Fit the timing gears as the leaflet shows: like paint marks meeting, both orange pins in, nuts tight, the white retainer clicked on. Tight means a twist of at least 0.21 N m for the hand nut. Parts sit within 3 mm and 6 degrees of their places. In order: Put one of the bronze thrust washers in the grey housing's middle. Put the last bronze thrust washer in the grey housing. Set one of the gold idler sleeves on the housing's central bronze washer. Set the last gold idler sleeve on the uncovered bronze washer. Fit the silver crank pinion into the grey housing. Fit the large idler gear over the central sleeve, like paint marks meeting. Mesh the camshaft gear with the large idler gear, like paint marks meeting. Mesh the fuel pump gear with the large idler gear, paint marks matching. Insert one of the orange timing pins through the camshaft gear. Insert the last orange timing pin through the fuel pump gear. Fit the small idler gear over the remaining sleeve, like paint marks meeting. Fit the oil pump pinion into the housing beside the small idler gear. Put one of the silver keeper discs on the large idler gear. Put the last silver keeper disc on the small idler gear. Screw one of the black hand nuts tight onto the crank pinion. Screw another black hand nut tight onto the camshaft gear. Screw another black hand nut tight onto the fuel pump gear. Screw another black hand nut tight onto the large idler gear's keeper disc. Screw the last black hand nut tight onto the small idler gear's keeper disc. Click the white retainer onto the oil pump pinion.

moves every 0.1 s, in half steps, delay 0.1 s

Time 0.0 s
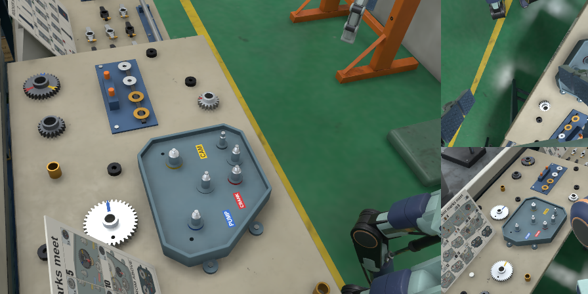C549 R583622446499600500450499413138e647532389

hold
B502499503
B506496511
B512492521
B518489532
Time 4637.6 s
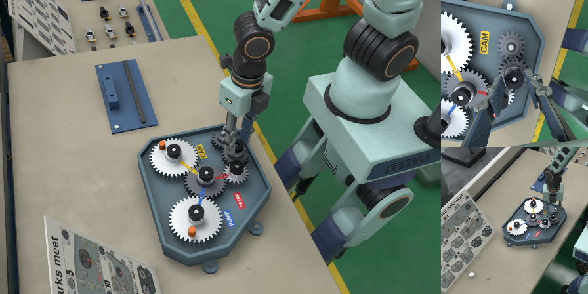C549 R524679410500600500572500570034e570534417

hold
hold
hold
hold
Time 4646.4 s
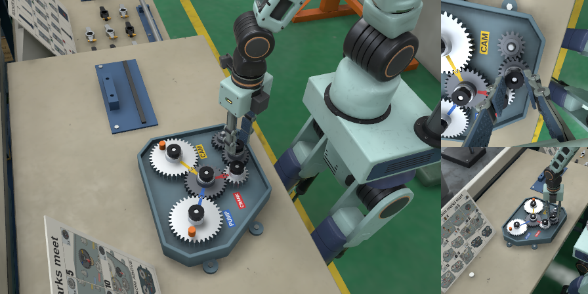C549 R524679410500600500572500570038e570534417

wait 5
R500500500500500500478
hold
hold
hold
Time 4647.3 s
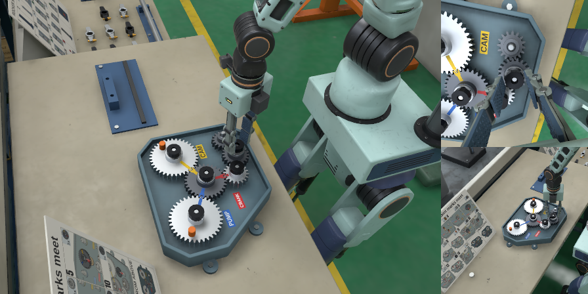C549 R524679410500600500572500570033e570534417

hold
hold
hold
hold
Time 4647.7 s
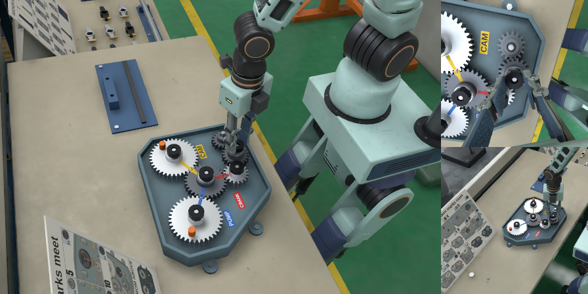C549 R524679410500600500572500570031e570534417

hold
hold
hold
R500500500500500500515
R500500500500500500509
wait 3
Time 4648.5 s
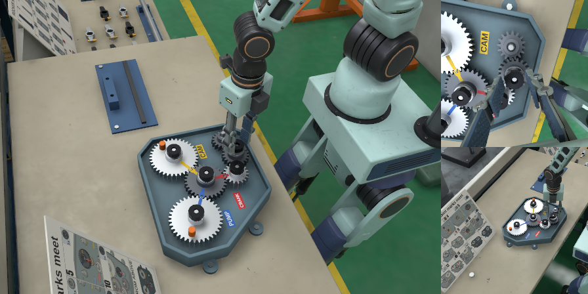C549 R524679410500600500572500570041e570534417

hold
hold
hold
R500500500500500500478
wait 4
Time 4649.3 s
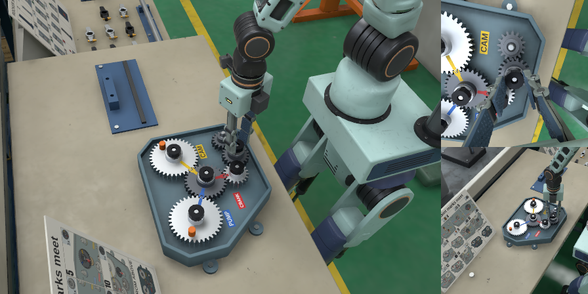C549 R524679410500600500572500570032e570534417

hold
hold
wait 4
R500500500500500500515
R500500500500500500509
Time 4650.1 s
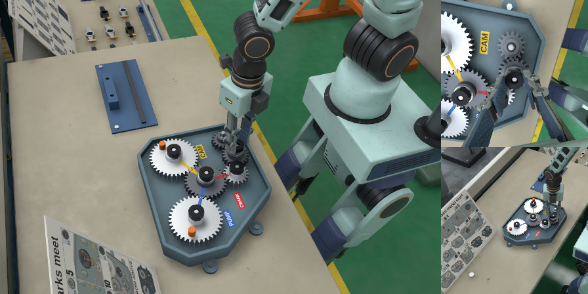C549 R524679410500600500572500570031e570534417

hold
hold
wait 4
R500500500500500500478
hold
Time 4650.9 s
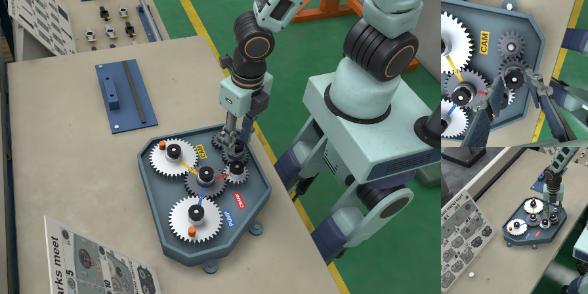C549 R524679410500600500572500570041e570534417

hold
hold
hold
hold
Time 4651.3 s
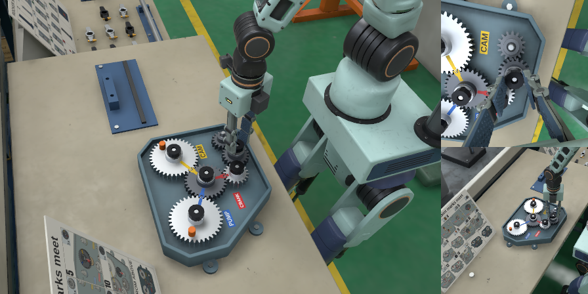C549 R524679410500600500572500570032e570534417

hold
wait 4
R500500500500500500514
R500500500500500500509
hold
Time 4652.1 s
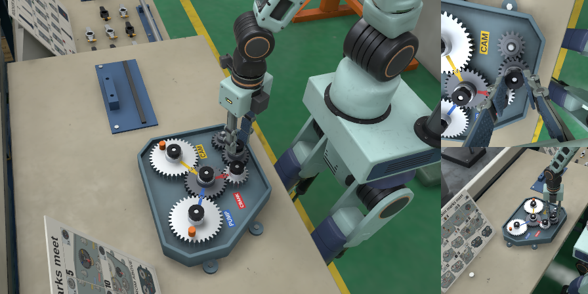C549 R524679410500600500572500570034e570534417

hold
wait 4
R500500500500500500478
hold
hold
